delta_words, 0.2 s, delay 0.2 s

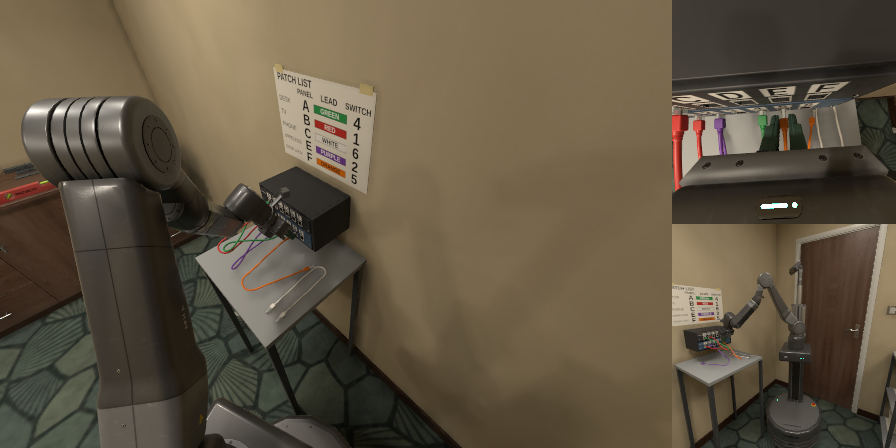R -152 580 593, 35 87 36, 72 0 -70, 12. Base. Head -67 42. Camera 718, 0 67 74, 100 0 0

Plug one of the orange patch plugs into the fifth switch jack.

R right 7 down 1 away 8 tipaway 0 close 12 B500500500
